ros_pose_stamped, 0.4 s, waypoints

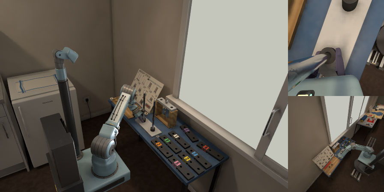R 544 318 33, 33 -56 -76, -86 -51 0, 36. Base. Camera -249 -862 1108, 48 72 -50, 84 -54 3
pose: {position: {x: 0.5444, y: 0.3180, z: 0.0332}, orientation: {x: 0.815, y: -0.466, z: 0.299, w: 0.173}}
gripper: {position: 0.0365}
base: {forward: 0.0000, left: 0.0000, turn_left: 0.000}

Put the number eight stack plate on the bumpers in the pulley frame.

pose: {position: {x: 0.5409, y: 0.3157, z: 0.0349}, orientation: {x: 0.815, y: -0.466, z: 0.298, w: 0.173}}
gripper: {position: 0.0467}
base: {forward: 0.0000, left: -0.0002, turn_left: 0.000}
